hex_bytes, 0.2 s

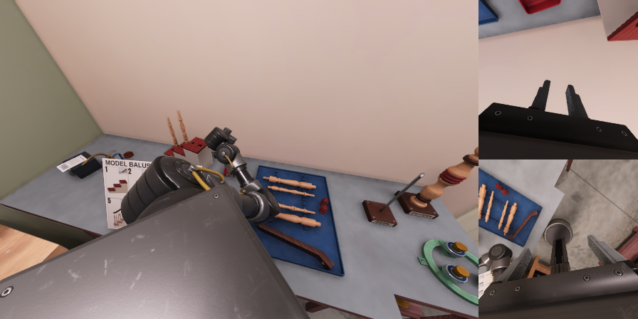R 395 193 20, 0 100 0, 50 0 -87, 110. L -55 475 703, 18 51 84, -85 -35 39, 32. Base. Head 60 42. Camera 759, 0 67 74, 100 0 0

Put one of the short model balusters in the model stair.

8008008008008008000008305BA80E92487E92FB58800800800800800
